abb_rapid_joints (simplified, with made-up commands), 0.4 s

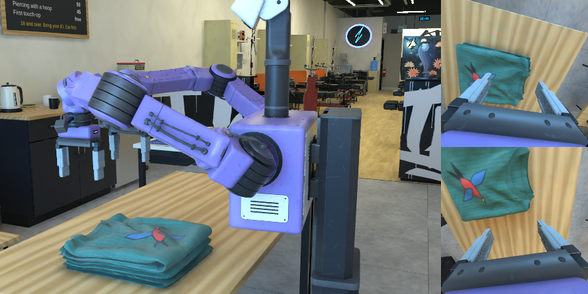R joints 126 27 68 91 88 105 -61, 499 -87 1058, -1 0 -100, 100 -9 -1, 94. L joints 127 33 65 90 -26 -106 -12, 519 145 1058, -1 0 -100, 100 -8 -1, 94. Torso joints 709. Base. Camera -145 1198 1346, 27 -95 -18, -96 -27 0
T_ROB_R: MoveAbsJ [125.5,27.1,68.4,91.0,88.5,105.0,-61.2], v10, fine, tool0;
T_ROB_R: g_MoveTo 93.5;
T_ROB_L: MoveAbsJ [127.0,33.1,64.5,90.2,-25.9,-106.0,-11.7], v10, fine, tool0;
T_ROB_L: g_MoveTo 93.8;
Set_torso [708.5];
Set_base [0.0,0.0,0.0];

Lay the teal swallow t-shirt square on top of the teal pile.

T_ROB_R: MoveAbsJ [130.5,30.9,70.9,98.5,91.1,109.4,-58.9], v150, fine, tool0;
T_ROB_R: g_MoveTo 94.0;
T_ROB_L: MoveAbsJ [134.7,38.0,64.0,99.4,-18.4,-110.6,-5.7], v150, fine, tool0;
T_ROB_L: g_MoveTo 94.0;
